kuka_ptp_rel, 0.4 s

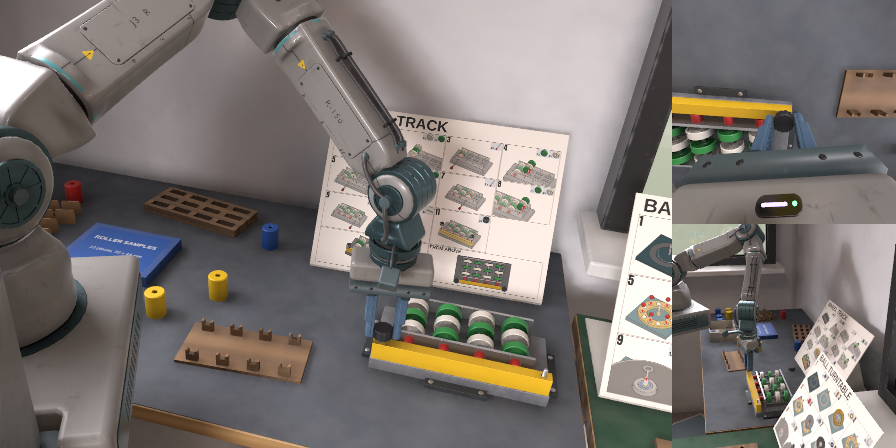R joints 40 62 -51 112 71 47 62, 152 -459 73, 0 0 -100, 26 97 0, 28. Torso joints 599. Base. Camera -526 -219 648, 85 -20 -50, -19 -98 7

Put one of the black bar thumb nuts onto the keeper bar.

PTP_REL {A1 -2.16, A2 2.51, A3 -3.60, A4 0.10, A5 2.94, A6 3.63, A7 34.79}
GRIP(42.9)
SET_torso({t1 -1.4})
